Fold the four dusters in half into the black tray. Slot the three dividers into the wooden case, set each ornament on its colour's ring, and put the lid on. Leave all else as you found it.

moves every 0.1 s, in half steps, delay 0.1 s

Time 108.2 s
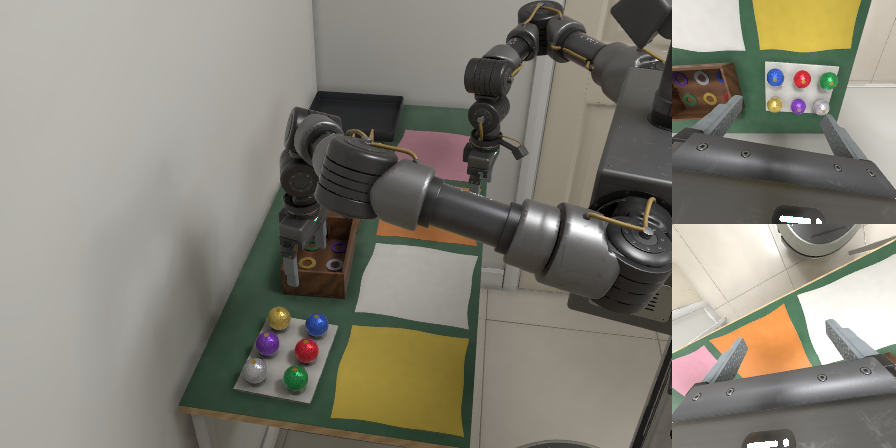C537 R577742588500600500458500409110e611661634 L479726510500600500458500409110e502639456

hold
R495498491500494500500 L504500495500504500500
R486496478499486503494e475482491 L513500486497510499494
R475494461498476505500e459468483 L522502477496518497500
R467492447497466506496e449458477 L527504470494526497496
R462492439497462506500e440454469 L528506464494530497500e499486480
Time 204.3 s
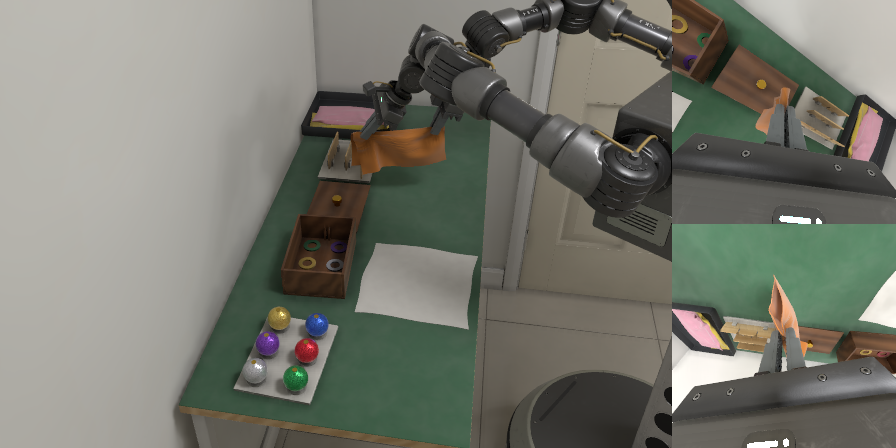C537 R555730641468593517507520402008e634654647 L510730638444582513492479598003e553657571

hold
hold
hold
L500500500
hold
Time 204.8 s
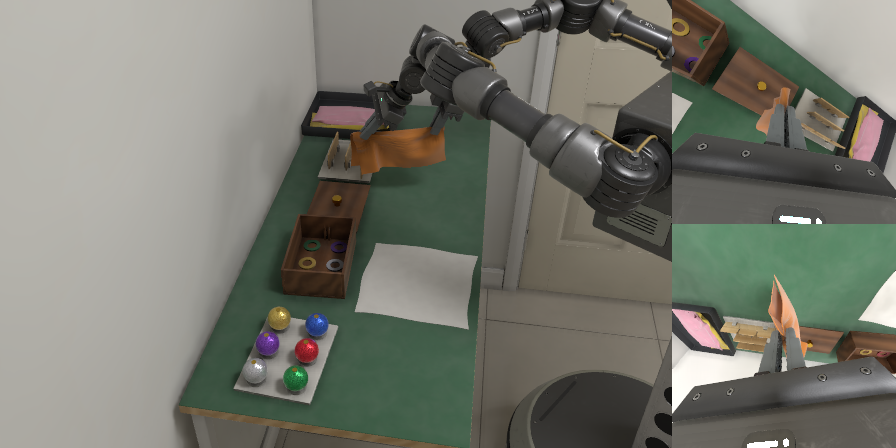C537 R555730641468593517507520402008e634654647 L510730638443581512492480598003e553657571

hold
hold
hold
hold
hold
hold
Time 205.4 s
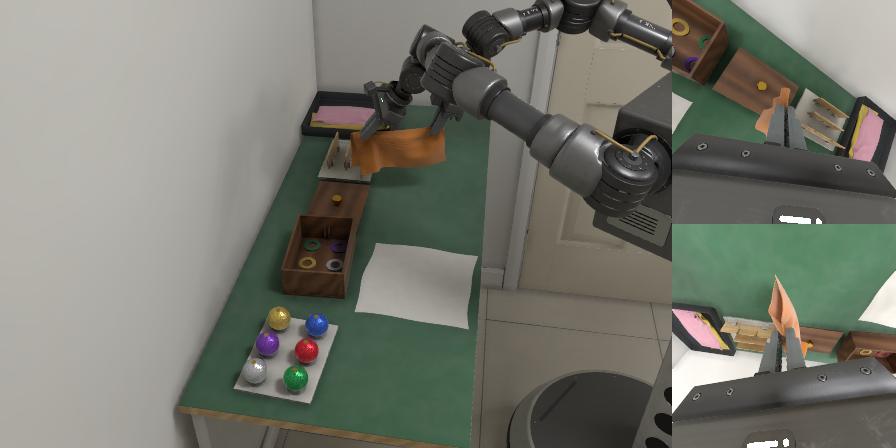C537 R555730641468593517507520402008e634654647 L510730638443581512492480598003e553657571

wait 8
B504500498
B511500495
B520500491
B530500488
B539499484
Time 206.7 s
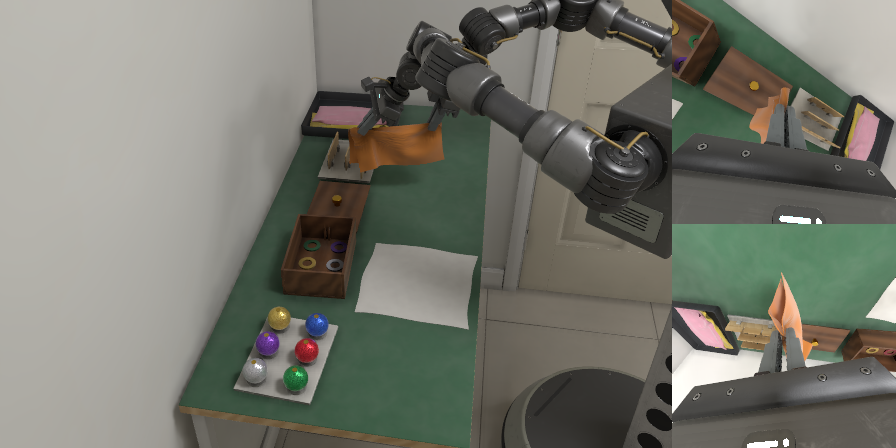C537 R553729647468593518505521402008e632654651 L508729644443581513494479598003e550657576

B546499480
B552499479
B558499477
R501500502 L499502503 B561499474
B564498473
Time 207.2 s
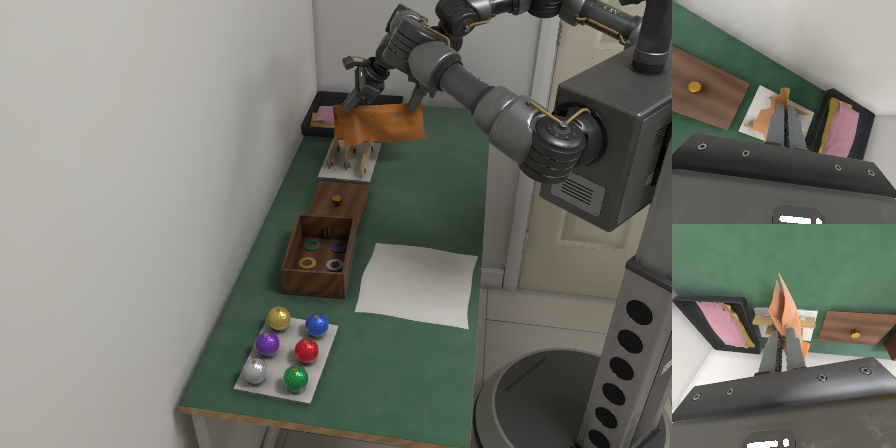C537 R543730677470593520497520402008e623654673 L498729678444581518501479598003e536657604

B566498473
B565498474
B564498475
B561498476
B557499478
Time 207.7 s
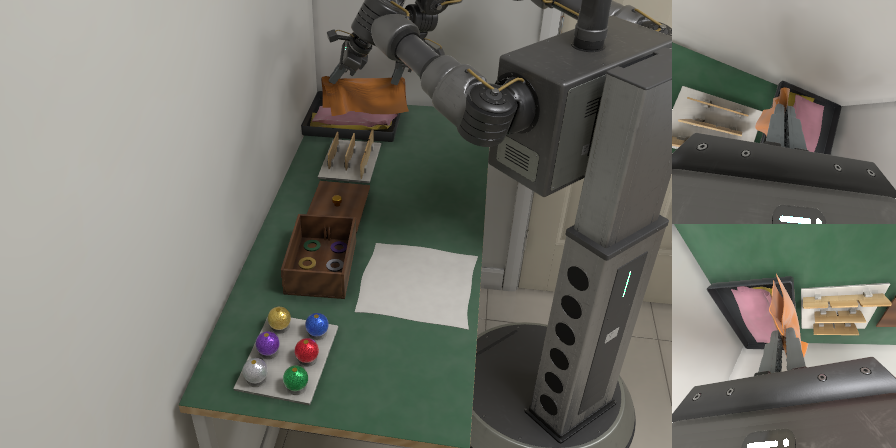C537 R534730716472593523487520403008e614654704 L490730722447581523511480597003e520657645

B552499479
L500498500 B545499481
L501496497 B538499484
R503496496 B529499489
B520500493
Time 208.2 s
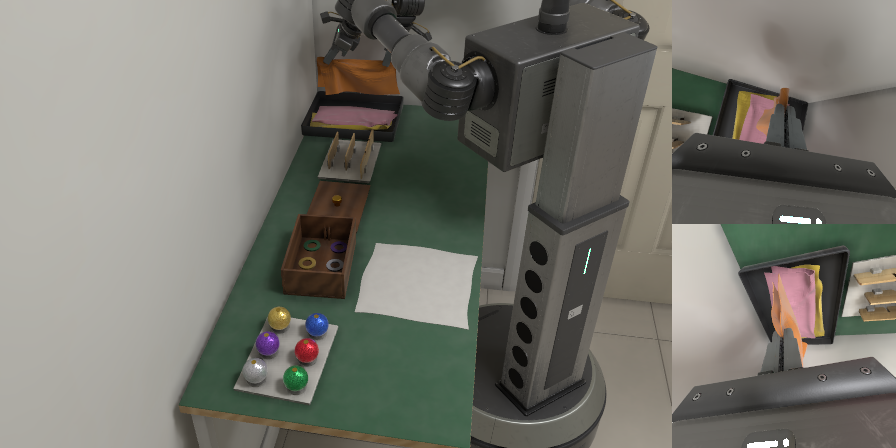C537 R531730745474593525480520404003e609654728 L486730754448581527518480596003e511657676

B511500496
hold
hold
hold
hold
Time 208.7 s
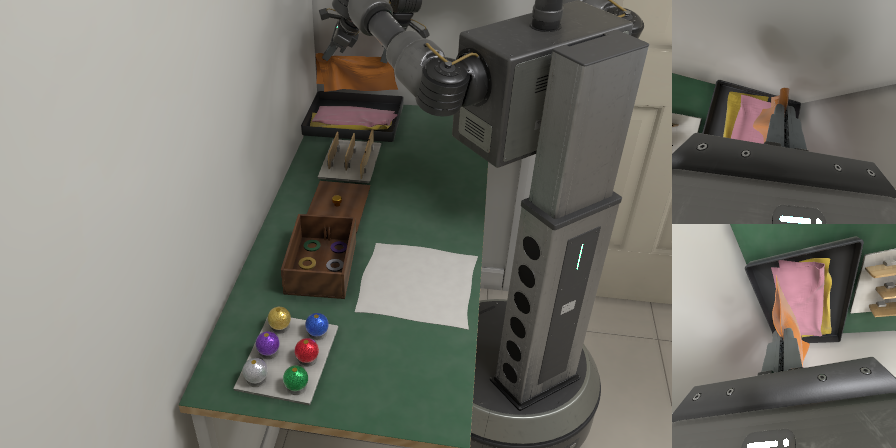C537 R530730748474593525480520404003e607654733 L486730757448581528519479596003e509657682

L498502501
hold
hold
hold
hold
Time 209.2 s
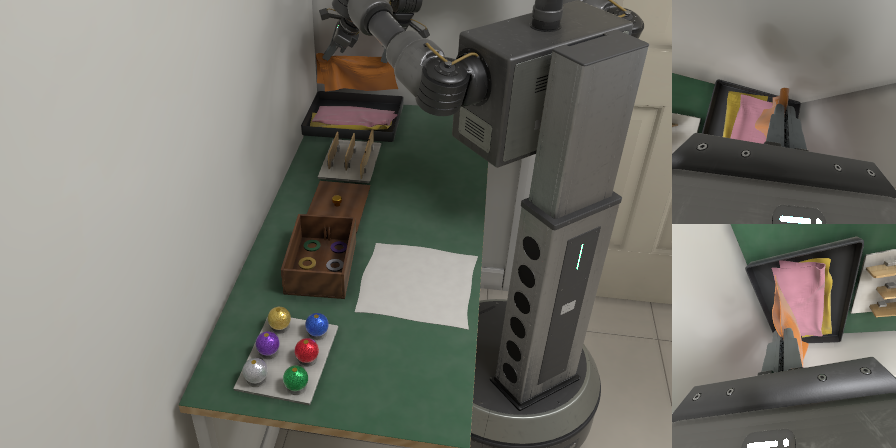C537 R530730749474593525479520404003e607654733 L486730758449581528519479596003e509657682

hold
hold
hold
hold
hold
hold
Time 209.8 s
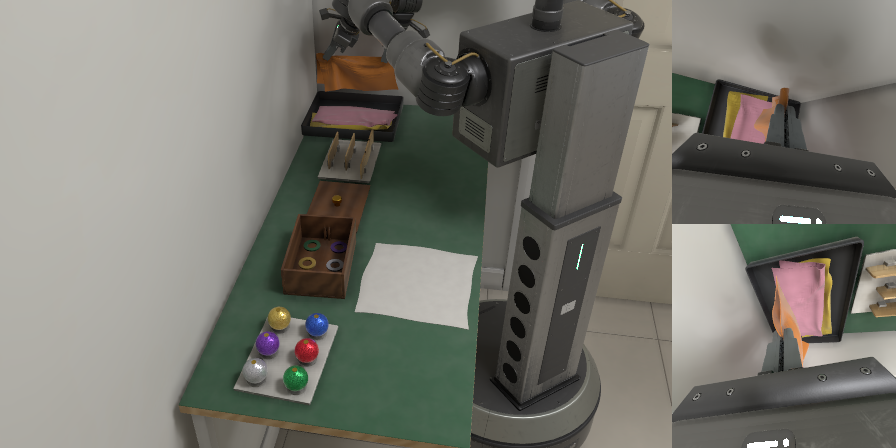C537 R530730749474593525479520404003e607654733 L486730758449581528519480596003e509657682

hold
R500502509503500501500 L500502509502502499500
R500506521504500500500 L500506521504502500500
R499512532506500499500 L499512532506502499500
R498516538508500498500 L499516539506502499500
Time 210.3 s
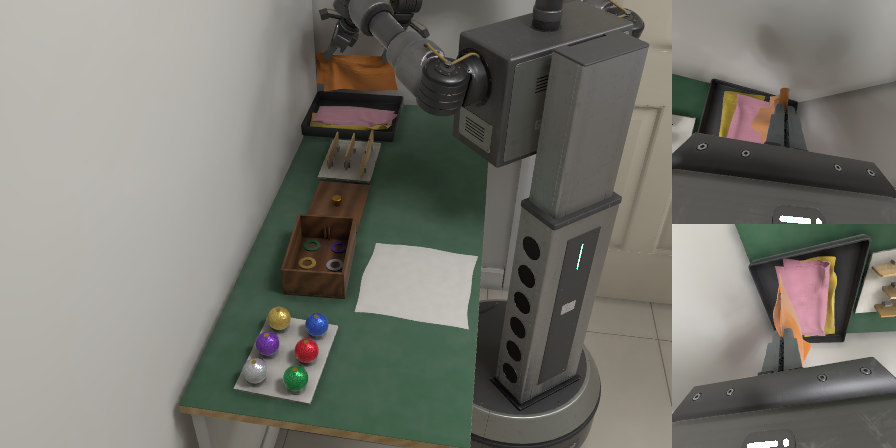C537 R530730751474593527479522405003e607654733 L486730760449581530520478595003e509658683

R497518540509500500500 L498518542508502498500
R499520539509500500500 L499520541509502500500
R500522538508502498500 L500522538509500500500
R501524536508502498500 L502524538509500500500
R501530531510500497500 L503530535510500497500
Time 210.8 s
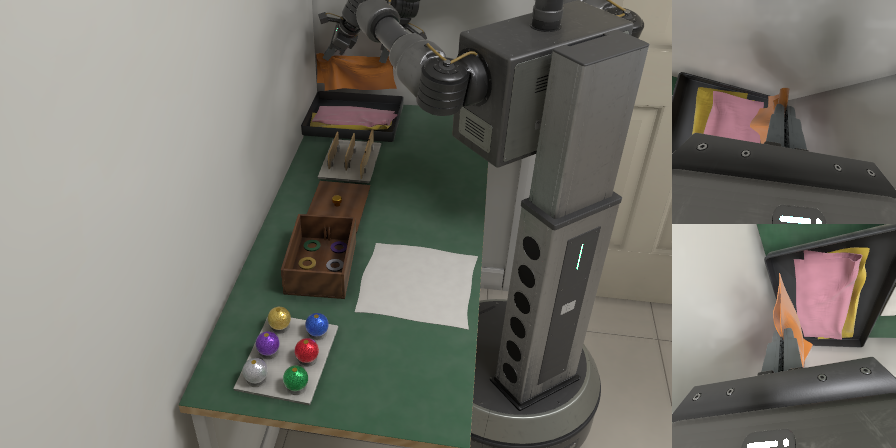C537 R530736761476591533479529406003e606658732 L486736770450579535520471594003e515665687

R504534528511500499500 L503536530510502497500
R503538523511500499500 L503538523511500499500
R503538519508500498500 L503538519509500500500
R501540511506500499500 L502538512506500499500
R501540502 L501540502
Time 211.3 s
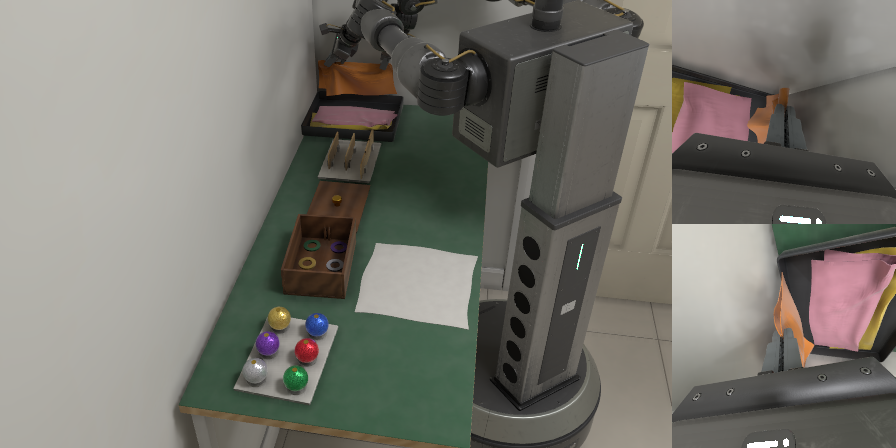C537 R530746767478589541480537409003e603666732 L486746777452577541520464591003e518675689

R497536486 L497536486
R494528472498500501500 L494530472
R493522461e492508493 L491522462498500501500
R493518458496500500500e491502491 L492518456496500500500
R492516456496500500500 L492514456494500501500
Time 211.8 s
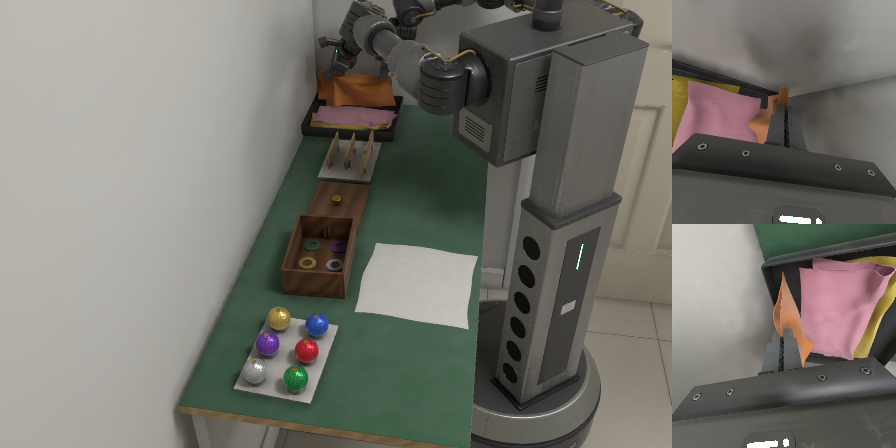C537 R529752762477589540480536409003e602669732 L485752772452577541520464591003e512677687

R493514458494500501500 L493514458494500501500
R492516456494500501500 L493516458
R493518458494500501500 L493518458496500500500
R493520458496500500500 L493520458494500501500
R494522460496500500500 L494522460494500501500e481496485
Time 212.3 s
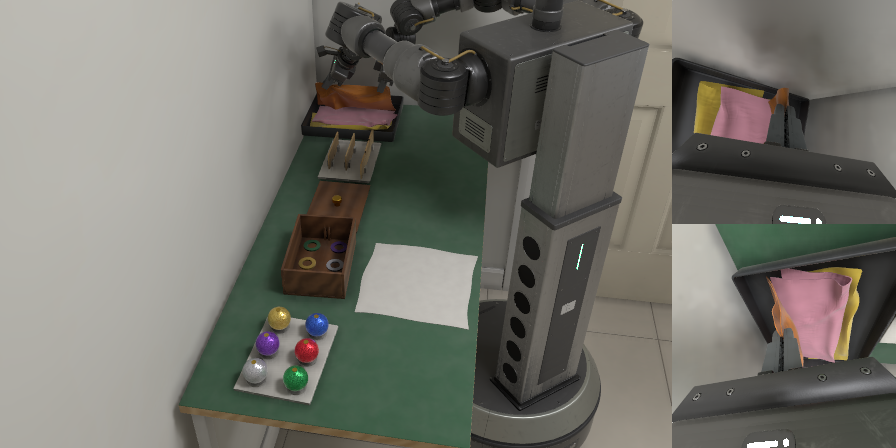C537 R527757751476590536479531407003e600671730 L483756761451579538520468593003e503675682

R493524463494500501500 L495526462494500501500
R493526463495500503500 L493526463494500501500
R494528464495500503500 L492530464494500501500
R494530464494500501500 L493530465494500501500
R494532467494500501500 L493532465494500501500
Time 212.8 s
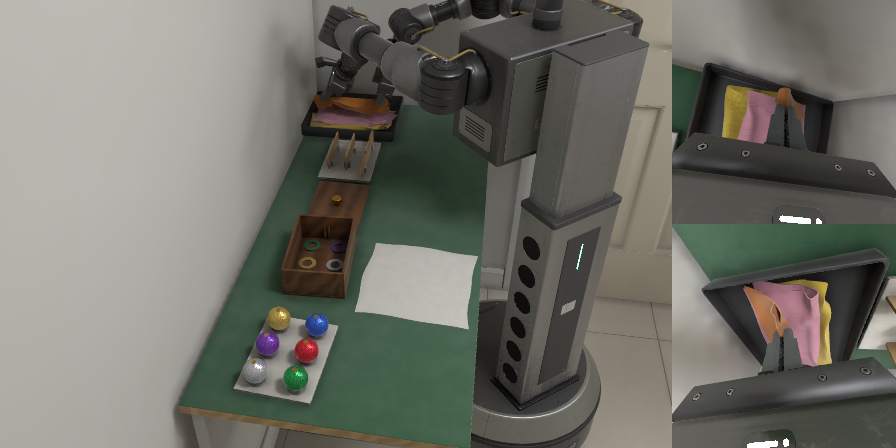C537 R526763742475592532479527406003e598675729 L482763752451580534521473594003e499676679

R494532467494500501500 L494532467494500501500
R495532469494500501500 L495532469494500501500
R495532469494500501500 L496530471494500501500
R496526475 L497526477
R498518483496500502500 L498520483496500502500
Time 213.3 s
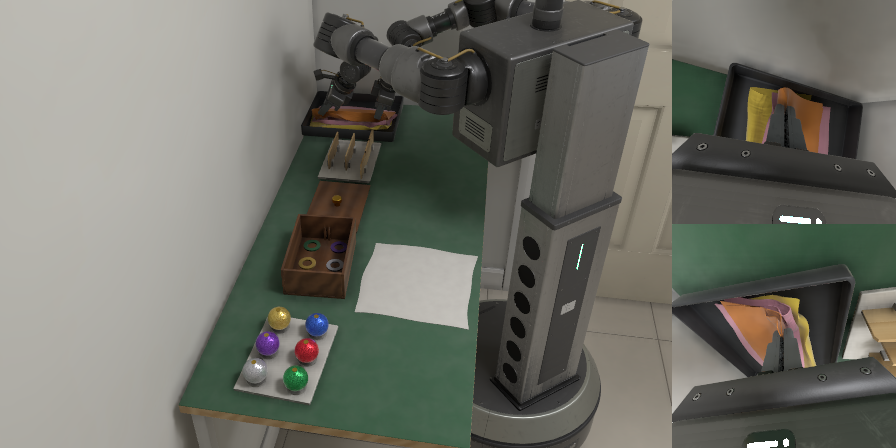C537 R524771734475593527479522405003e597681727 L480771744450581530521478595003e496680677

R500508491 L500510491
hold
hold
hold
hold
R500500500500500500509 L500500500500500500509
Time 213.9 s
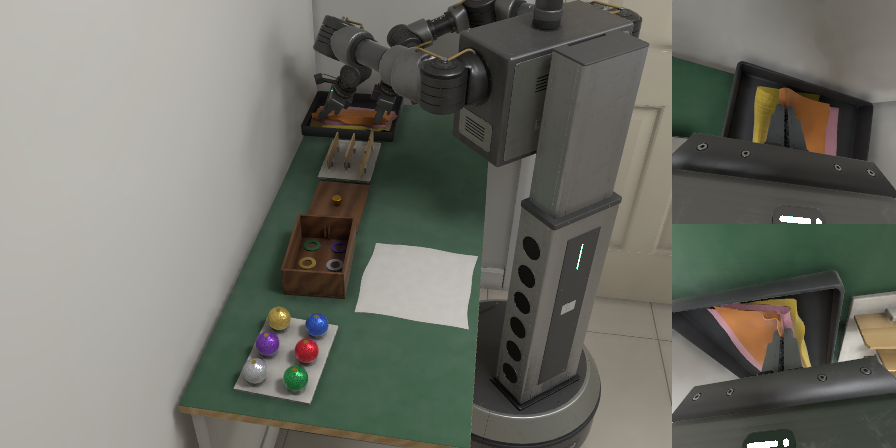C537 R524773733474593526478521405003e596683726 L480773742449581529521479596003e495681676

hold
hold
hold
hold
hold
R500500500500500500510 L500498500500500500510
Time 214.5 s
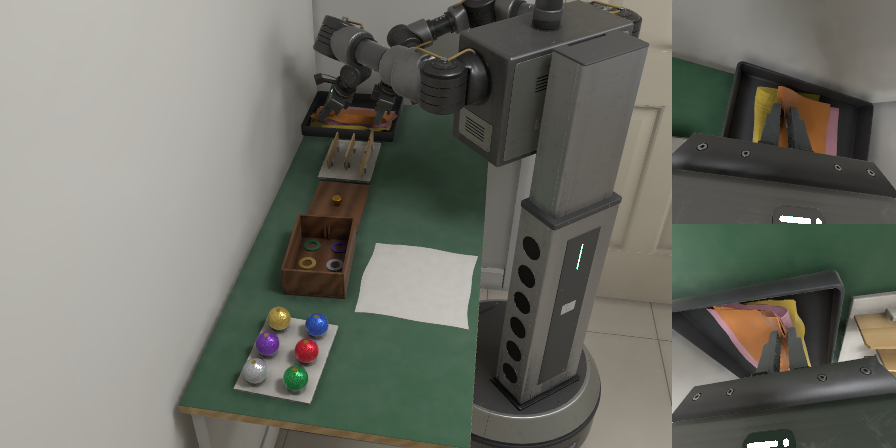C537 R524773733474593526478521405012e596683726 L480773742449581529521479596012e495681676

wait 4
L500500500
hold
hold
R501486493500500500503 L500486491500500500503
R500470487 L499472485
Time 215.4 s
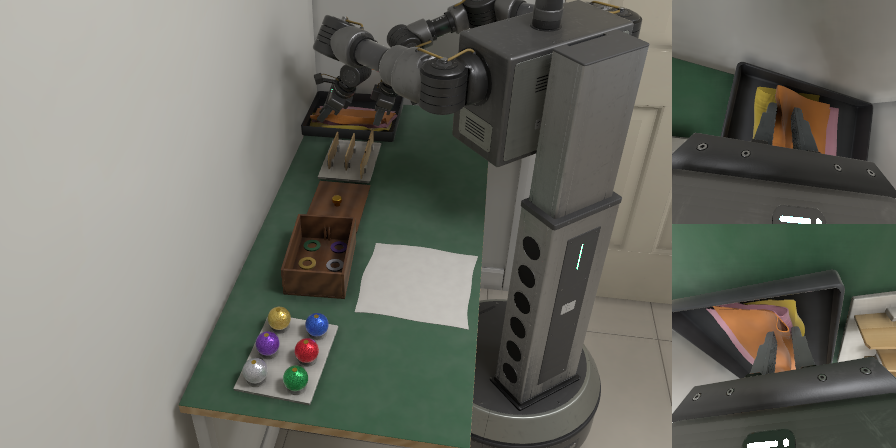C537 R524773733474593526478521405022e596683726 L480773743449581529521479596022e495681676

R499452485497500499500e498462501 L496452484498500501500
R499440489494500501500 L498442488494500501500
R503436501492500502500 L504436503492502498500
R509440518492500502500 L509438518489502492500
R513444529491500500500 L514442531489502488500e524462514
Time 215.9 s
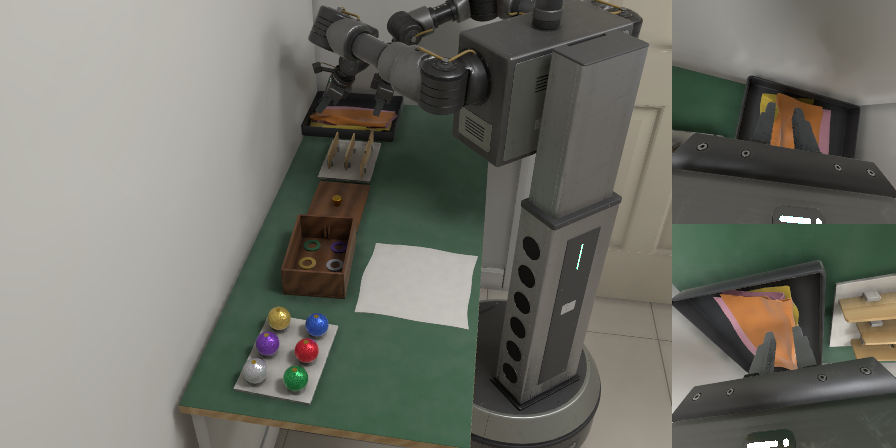C537 R524760731473594522478517404025e599674729 L480760741450583526522483596025e494671675

R517448536491500500500 L516448534487502484500e533464519
R515448537494500501500 L517450536489502483500
R518450538494500501500 L516448539491502482500
R519450540494500501500 L519448540491502482500
R519454540494500501500e531468520 L516452539489502483500
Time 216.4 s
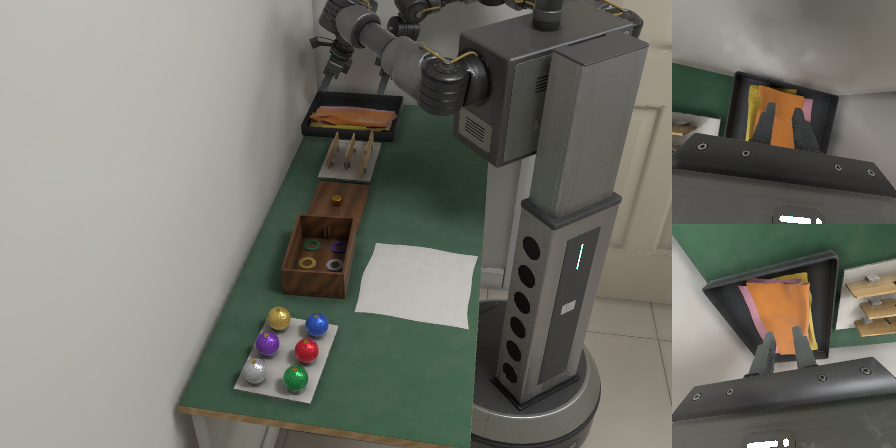C537 R527748739473595517478511403025e605667734 L483748748461590519522489597025e501665679

R513462532495500503500e523470513 L514462531491502487500
R510472522496500502500e516482509 L511472524494500489500
R506484511e507492505
L502494504499500498500
hold
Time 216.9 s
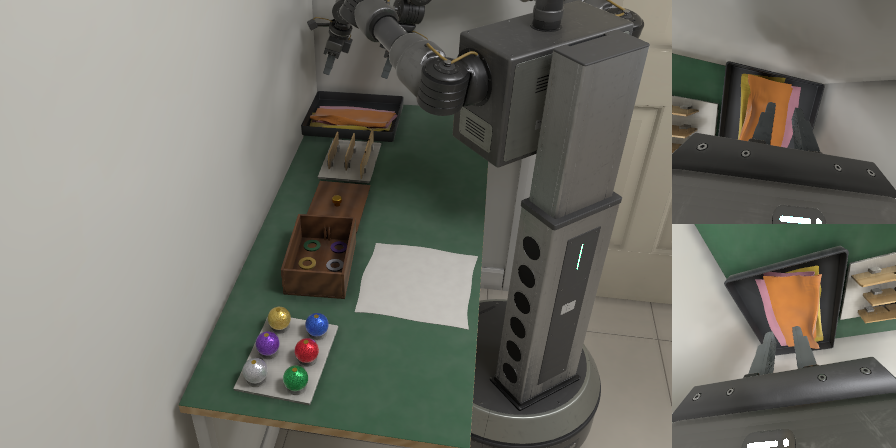C537 R531740746471595513478507403025e610662737 L487740755471595513521493597025e514665686

L500500500
hold
B496500500
B483500500
B468500500
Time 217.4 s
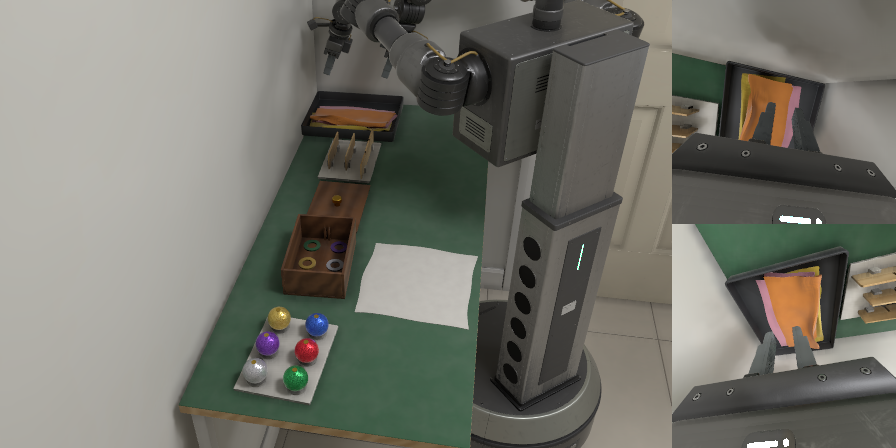C537 R531740745471595513478507403025e611662737 L487740755471595513522493597025e514664686

B458500500
B459500500
B468500500
B484500501
B495500505
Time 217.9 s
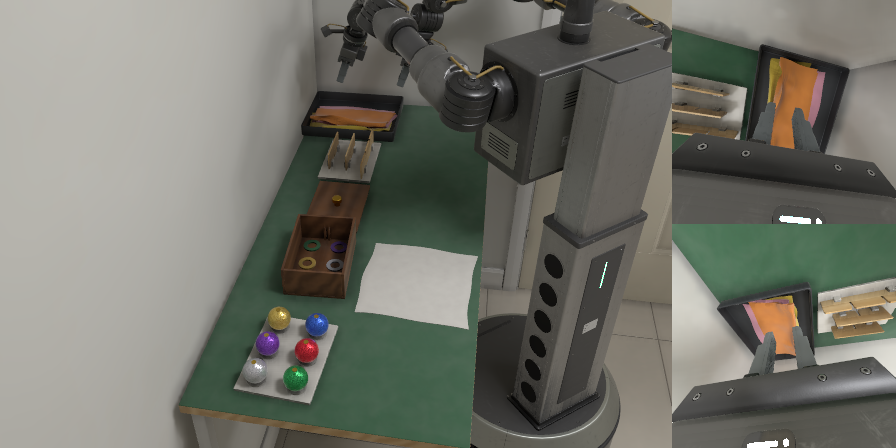C537 R542737725471594515478508403025e620661720 L498737735470594515522492597025e522664669

B496500512
B491500522
R503488485 L503486485 B485500532
R507486476 B480499542
R508490477 B476499550
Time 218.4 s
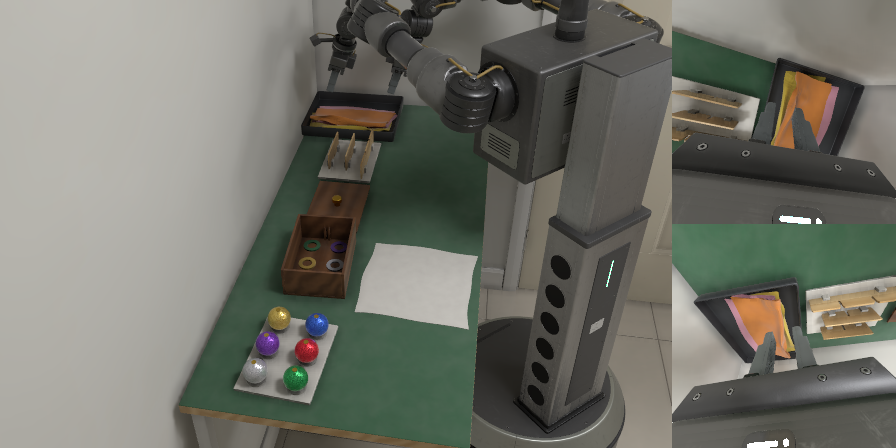C537 R532741719471595510485506401025e615661716 L488741726470595510515494599025e520663658

L507494480 B473499557
L504502491 B469498563
B466498570
R491512512 B465498574
L495506503 B464497577
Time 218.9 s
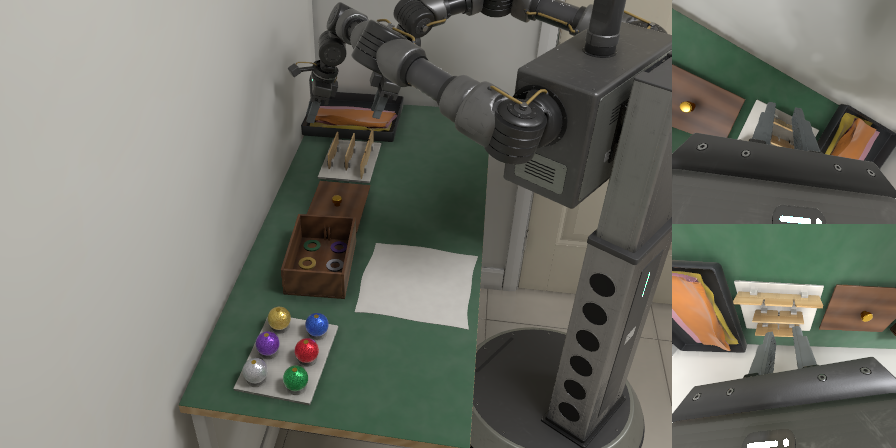C537 R518740678469595504509507401025e598662697 L473740674468595504491493599025e519664621

B463497581
B461497580
B461497580
L502500504 B461497580
B463497577
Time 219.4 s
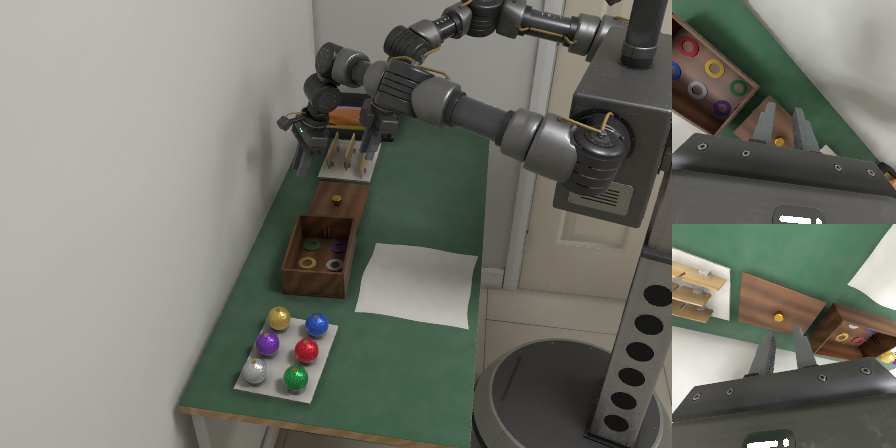C537 R511739624469595495538507408025e582662667 L470740607469595494462493592025e530664571

B465497573
B467497569
B468498564
L502500504 B472498556
L501500506 B476498551
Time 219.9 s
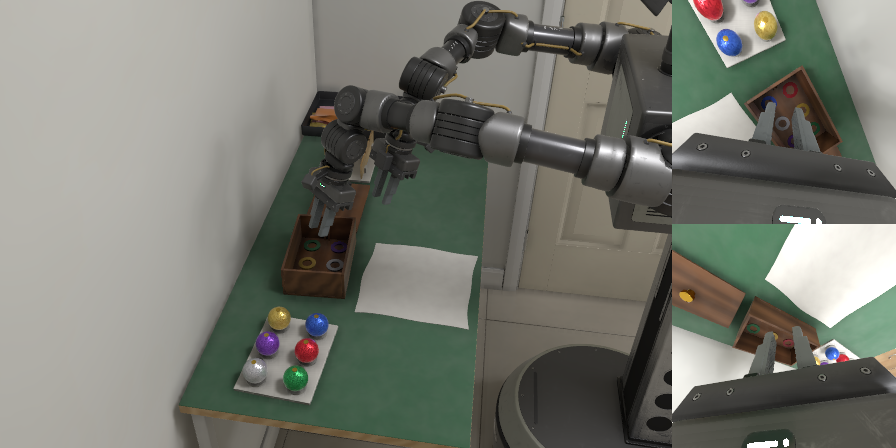C537 R520740578471595487561508421025e577662637 L484740550471595487439493579025e552664530

B480498543
R499502503 B484499533
L499500503 B488499523
L499500507 B492499516
R498500505 L498500508
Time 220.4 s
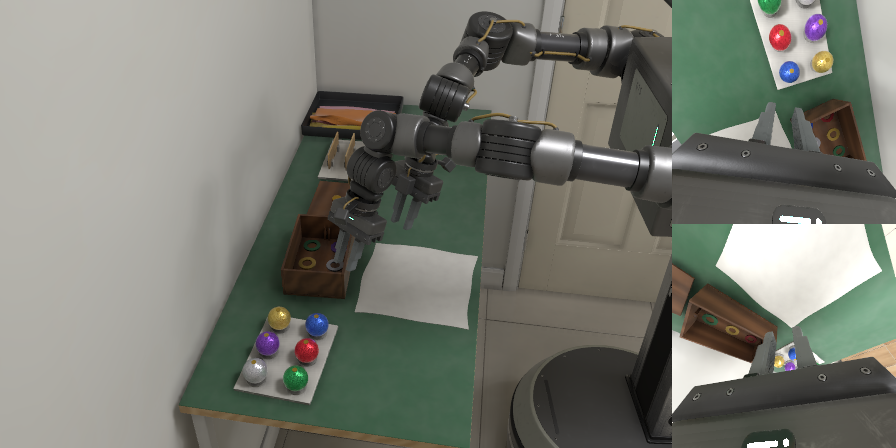C537 R529740556473595483571508430025e578662619 L497740524473595483429493570025e570664510

L497502504
hold
hold
hold
hold
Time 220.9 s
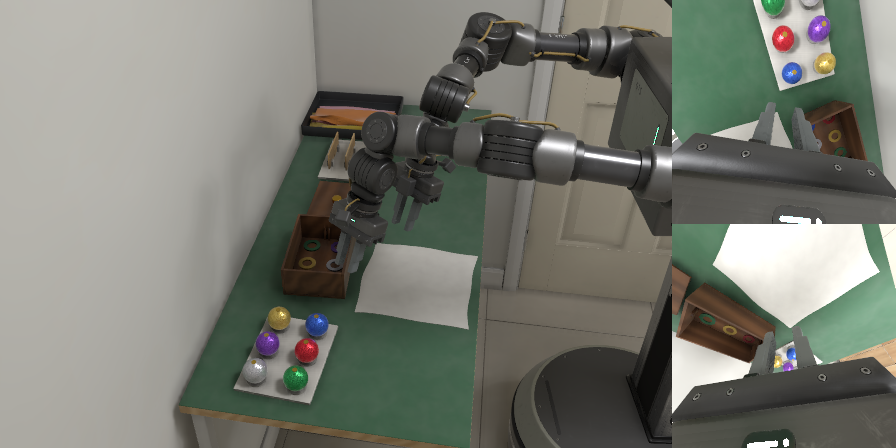C537 R528740556474595483571507430025e577662620 L497740524474595482428493570025e570665511

hold
hold
R506512511499494498535 L514510504499494498535 B500500500
R516524521499486498500 L532522508499486498500
R523536535498478496500 L550534512499478498500e497500486
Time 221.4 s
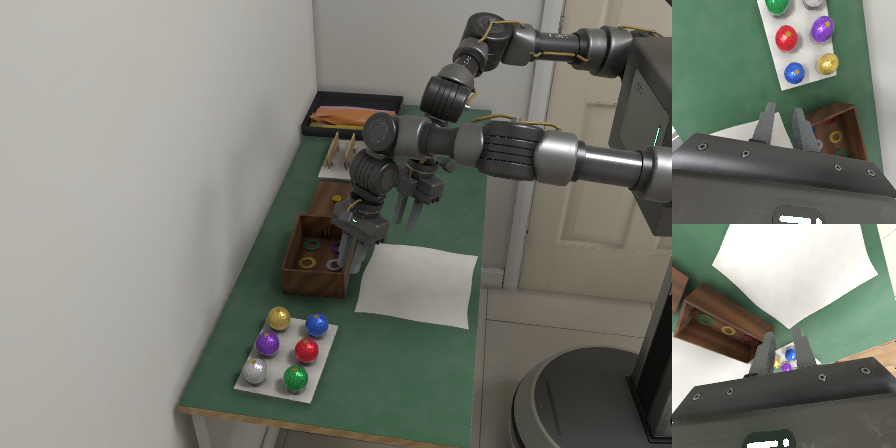C537 R529741557474595482573507432025e577662620 L499741524475595481427494568025e570665510

R527542542496474497500 L559542516498474496500e501496488
R528546544496472497500 L566546517498472496500e499498498
R529548541498470496500 L567546519498472496500e499504503
R526548540498470496500 L566546517498470496500e499510507
R525548539498472496500 L566548517498472496500e499512512
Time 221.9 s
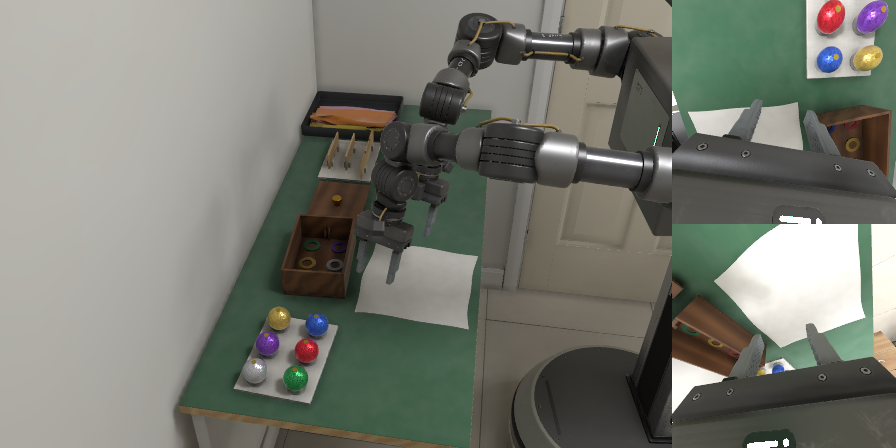C537 R536752567482595475587504451060e576668635 L514752528481595475413496550060e570665508

R525548539498474496500 L564548518498472496500e501508518
R526548536498474496500 L563550520500474496500
R524552532498476496500 L561552520500474496500
R519558526500478496500 L553560519500478496500
R511570517501486497500 L533568510498486496500e499546519
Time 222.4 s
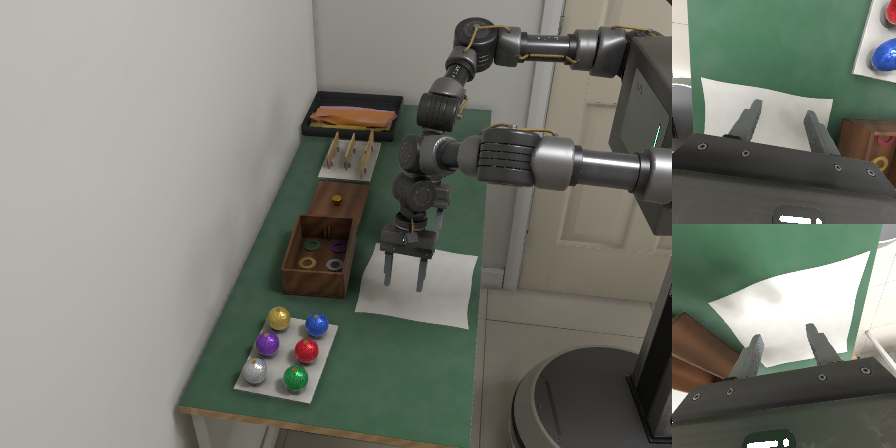C537 R542764576491595470596501471060e577675646 L529764532490595471404499528060e570669511

R504572507 L515574503499494498500e499546519
R502564499 L504562498
R500542496 L499542498
R501522497 L499522498
hold
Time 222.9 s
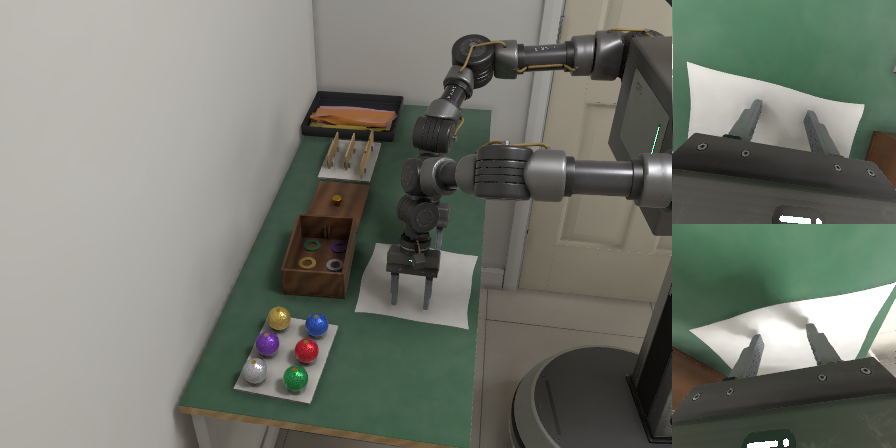C537 R543779577493595470597500475060e577685645 L532779533493595470403500524060e570679515

hold
R500500500
hold
L501502497
R499504498 L501504497
R501506497 L501506497
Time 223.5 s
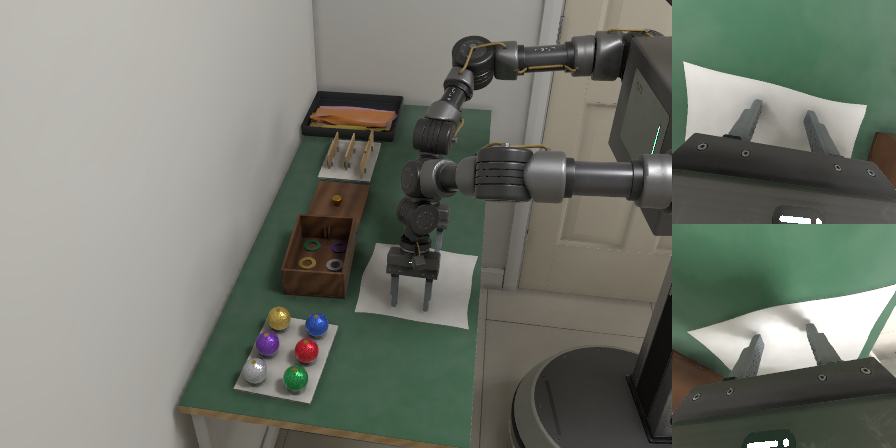C537 R543779577492595470597500475060e577686645 L532779533493595470403500524060e570680515

R501506497 L499506498
R499506498 L499506498
R499508498 L498508496
hold
L499506498
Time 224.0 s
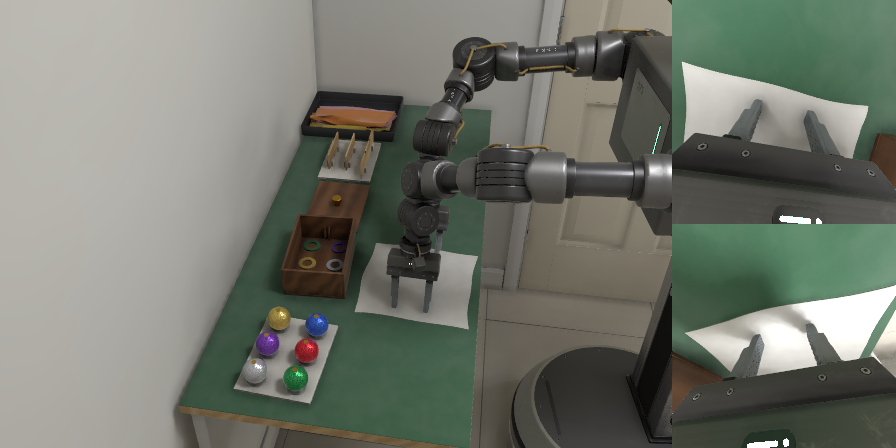C537 R543780576492595470597500475060e577687644 L532780533492595470403500524060e570681515

hold
hold
L498508496
hold
hold
R499508498500500500492 L498506496500500500492
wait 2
L498508496
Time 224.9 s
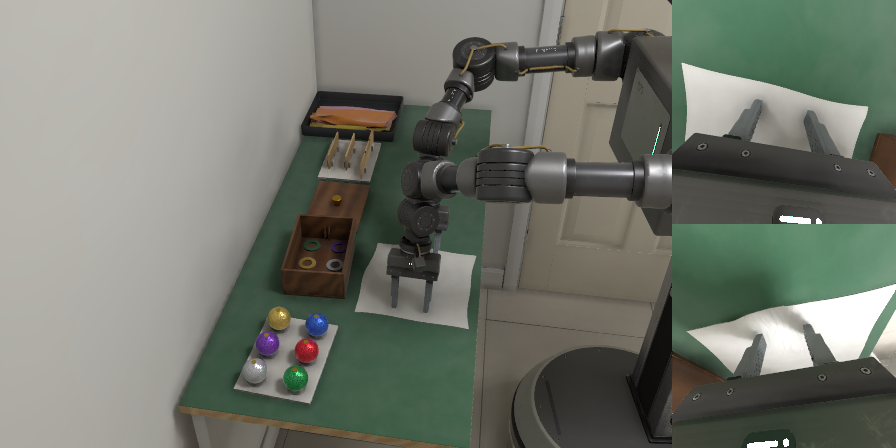C537 R543780576492595470597500475053e577687644 L532780533492595470403500524059e570681514

hold
L499506498
R499508498500500500494 L499506498500500500494
L499508498
R499508498500500500494
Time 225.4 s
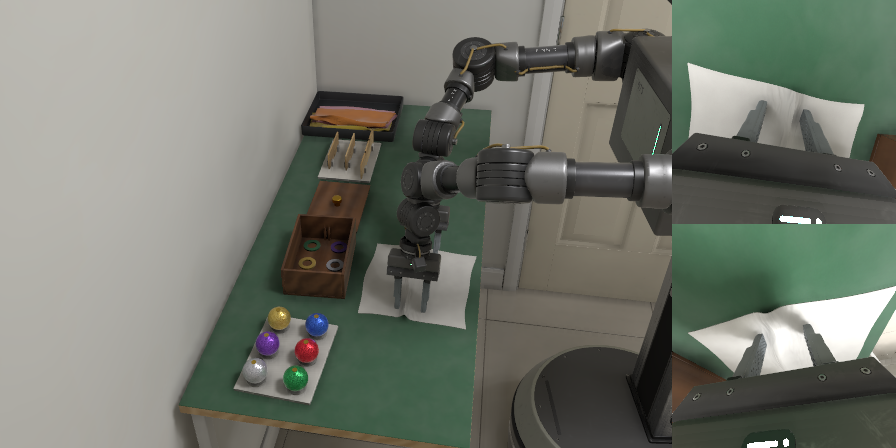C537 R543780576492595470597500475053e577687644 L532780533492595470403500524047e570681514

hold
R498508501500500500493 L497508499500500500493
hold
R498508501500500500493
hold
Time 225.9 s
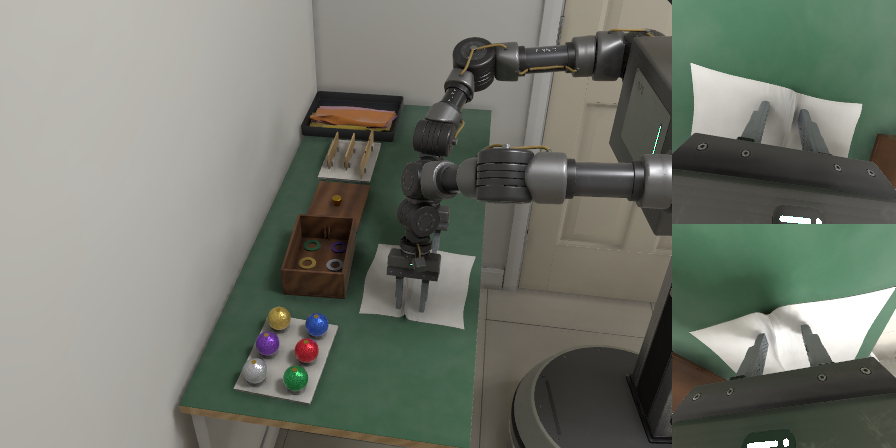C537 R543780576492595470597500476045e577687644 L532780533492595470403500524041e570681514

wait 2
R498510501500500500493 L499506498500500500493
hold
R498508501 L497508499
hold
R498508501502500499493 L497508499500500500494
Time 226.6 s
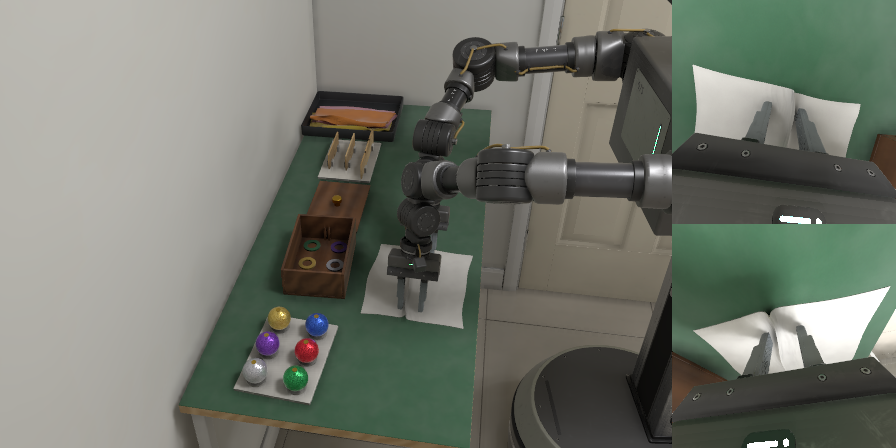C537 R543780576492595470597500476035e577687644 L532780532492595470403500524035e570681514

hold
R498510501
R500510500500500500500
R500508500500500500493 L497506499500500500492
hold
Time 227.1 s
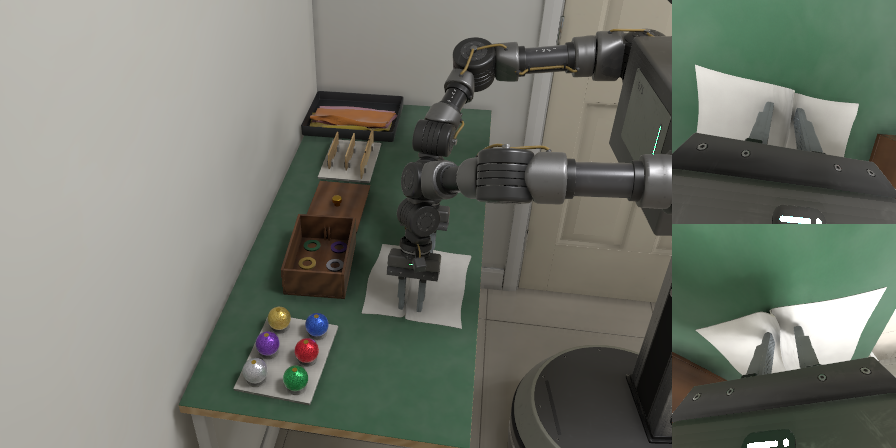C537 R543780576493595470597500476029e577687644 L532780533492595470403500524030e570681514

L499508498
L499508498
R498510501500500500494 L499508498500500500494
hold
R498508501
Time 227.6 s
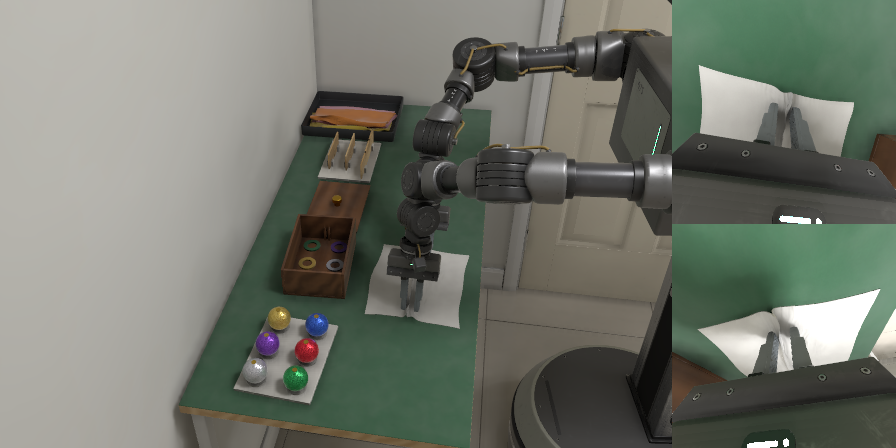C537 R543780576492595470597500476018e577687644 L532780532492595470403499524018e570681514

hold
R498508501502500499492 L499508498499500498491
L499508498499500498491
hold
R497502499500500500500 L497502499
hold
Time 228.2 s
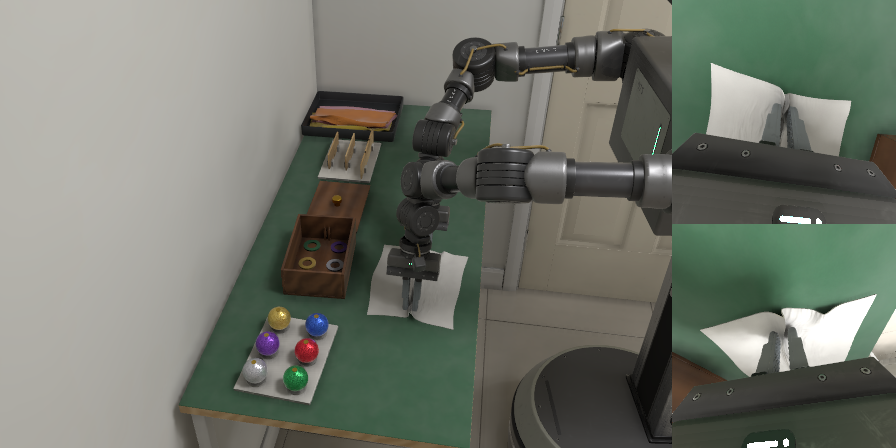C537 R543780576493595470597500476013e577687644 L532780533493595470403500524010e570681515

R498502501500500500494
R501502502500500500494 L500502500500500500503
R502504499500500500505
R502504499500500500504
R500502500
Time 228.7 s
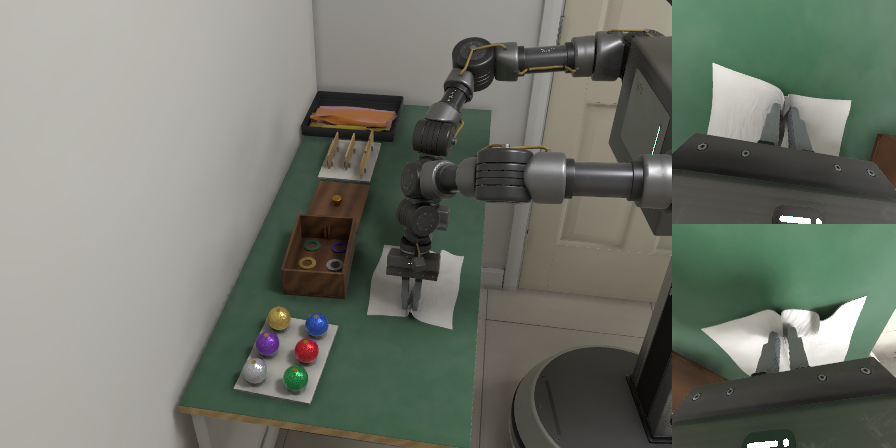C537 R543780576492595470597500476013e577687644 L532780533493595470403500524012e570681515

hold
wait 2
R500502500500500500494 L499502498500500500494
R500504500502500499494 L499502498500500500494
L499504498500500500494
hold
